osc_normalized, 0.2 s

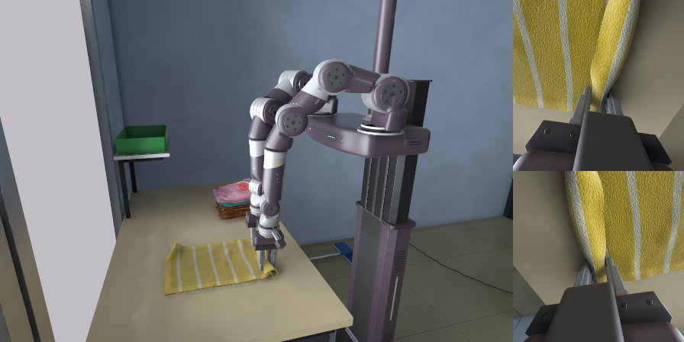R 363 -56 18, 3 1 -100, 100 -8 3, 28. L 379 98 18, 4 -1 -100, -100 7 -4, 28. Base. Camera 665 966 639, -26 -92 -30, -96 28 0

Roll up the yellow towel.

[0.000, 0.000, 0.000, 0.000, 0.000, 0.000, 0.40, -0.008, 0.000, -0.003, 0.000, 0.000, 0.000, 0.40, 0.000, 0.000, 0.000]
